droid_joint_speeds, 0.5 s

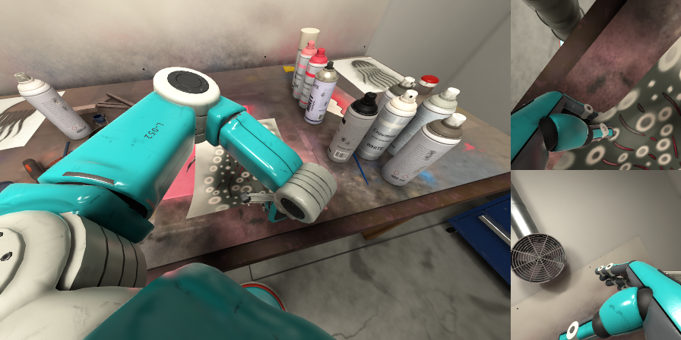R joints 88 12 -42 124 27 -71 129, 309 85 425, 17 99 4, 95 -17 25, 63, tips 10 -8 81, 14 69 82, 3 70 83, -8 70 80, -19 69 68. L joints 93 29 -108 128 72 -96 -29, 265 114 45, 50 68 -53, 39 37 84, 0, tips 10 -25 84, 15 -33 83, 2 -30 83, -8 -29 81, -17 -30 72. Torso joints 378. Head 31 52. Camera 103 39 381, 52 31 -79, 51 -86 0

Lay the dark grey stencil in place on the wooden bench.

[0.00, 0.00, 0.00, 0.00, 0.00, 0.00, 0.00, 0.00, 0.000, 0.000, 0.000, 0.000, 0.000, 0.000, 0.000, 0.000, 0.000, 0.000, 0.000, 0.000, 0.000, 0.000, 0.000, 0.10, 0.89, -0.18, 0.13, -0.29, 0.23, -0.71, 1.00, 0.000, 0.000, 0.000, 0.000, 0.000, 0.000, 0.000, 0.000, 0.000, 0.000, 0.000, 0.000, 0.000, 0.000, 0.000, 0.000, 0.00, 0.00]
